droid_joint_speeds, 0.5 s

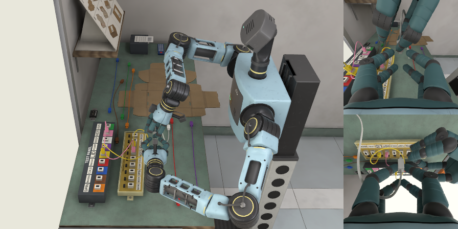R joints 104 2 -91 95 78 -90 4, 446 89 216, 42 -1 -91, 2 100 0, 6, tips 19 -10 130, 19 12 131, -19 6 128, -19 -5 128. L joints 32 65 -44 107 144 -57 4, 429 119 180, 0 -98 -21, -100 0 0, 23, tips 18 18 131, 19 -21 132, -19 -14 130, -19 13 130. Torso joints 686. Base. Camera 427 1132 1173, -4 -77 -64, -100 3 4

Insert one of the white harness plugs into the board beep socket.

[-0.06, 0.35, -0.13, 0.34, -0.10, 0.12, 0.03, 1.00, 0.000, 0.030, -0.026, 0.000, -0.038, -0.046, 0.000, -0.038, -0.041, 0.000, 0.037, -0.043, 0.19, 0.28, 0.09, 0.26, -0.53, -0.16, -0.21, 0.74, 0.000, 0.003, -0.001, 0.000, 0.003, 0.001, 0.000, -0.005, 0.002, 0.000, 0.006, 0.001, -0.001, 0.000, 0.000, 0.000]
